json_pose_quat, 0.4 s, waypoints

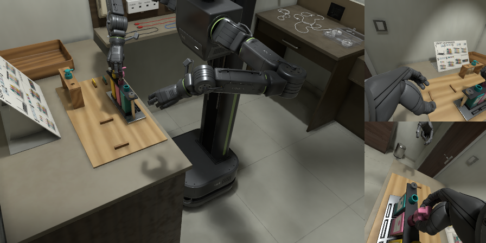R 460 -19 992, 0 0 -100, 53 85 0, 25, tips 13 19 104, 21 57 105, 5 57 105, -8 36 47, -18 35 43. L 440 297 1060, 0 -65 -76, -100 -1 0, 36, tips 12 -15 104, 20 -63 106, 5 -63 106, -9 -34 56, -18 -33 50. Base. Camera 818 1045 1698, -41 -63 -66, -86 51 4
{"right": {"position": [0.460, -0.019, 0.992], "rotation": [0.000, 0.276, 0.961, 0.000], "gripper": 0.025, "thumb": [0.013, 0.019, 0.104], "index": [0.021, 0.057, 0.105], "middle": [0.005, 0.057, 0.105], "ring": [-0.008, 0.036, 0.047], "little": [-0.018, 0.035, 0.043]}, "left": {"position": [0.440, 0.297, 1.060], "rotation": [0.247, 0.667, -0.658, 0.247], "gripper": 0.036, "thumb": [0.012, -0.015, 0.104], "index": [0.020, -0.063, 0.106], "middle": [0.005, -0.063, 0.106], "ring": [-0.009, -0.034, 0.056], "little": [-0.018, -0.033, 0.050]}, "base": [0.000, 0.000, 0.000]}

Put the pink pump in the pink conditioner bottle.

{"right": {"position": [0.461, -0.019, 0.985], "rotation": [0.000, 0.293, 0.956, -0.001], "gripper": 0.010, "thumb": [0.015, 0.043, 0.097], "index": [0.019, 0.044, 0.101], "middle": [0.005, 0.046, 0.100], "ring": [-0.008, 0.035, 0.048], "little": [-0.018, 0.034, 0.043]}, "left": {"thumb": [0.013, -0.014, 0.105], "middle": [0.005, -0.064, 0.105]}}
